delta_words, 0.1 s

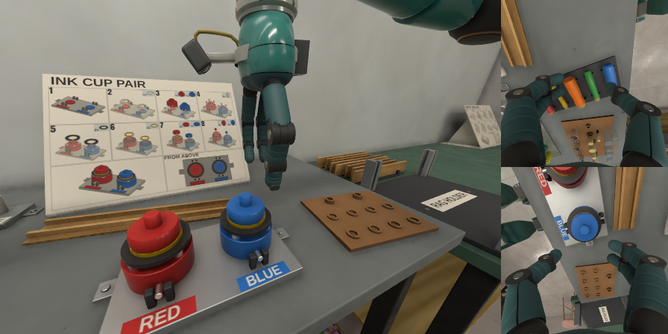R 17 69 208, 1 100 2, -17 -1 99, 69, tips 0 -43 145, 12 43 146, -12 43 147. L -335 93 76, -1 100 0, 17 0 -99, 61, tips 0 40 145, 12 -38 146, -12 -39 146. Base. Head -23 20. Camera 209, 0 34 94, 100 0 0

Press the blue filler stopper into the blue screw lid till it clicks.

R right 27 up 23 away 6 tipaway 0 open 1t500499500i500501500m500501500 L right 0 open 1t500500500i500499500m500500500 E501500
